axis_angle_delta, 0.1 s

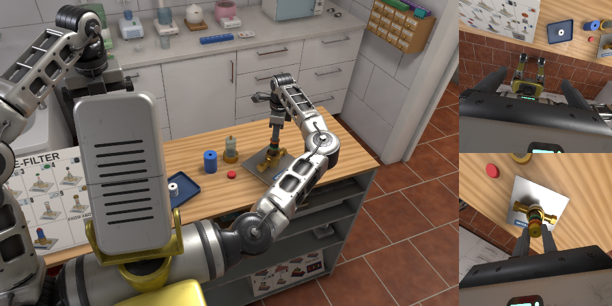R 474 -509 153, 0 0 -100, 84 -54 0, 24. L 341 13 464, 0 0 -100, 0 -100 0, 110. Base. Camera -331 -29 931, 68 -26 -68, -35 -94 1

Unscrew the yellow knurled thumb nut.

right position: 0.1 0.0 0.0; rotation: 0.00 0.00 1.00 27.5; gripper: 1.8
left position: 0.0 0.0 0.0
base: 0.0 0.0 0.0
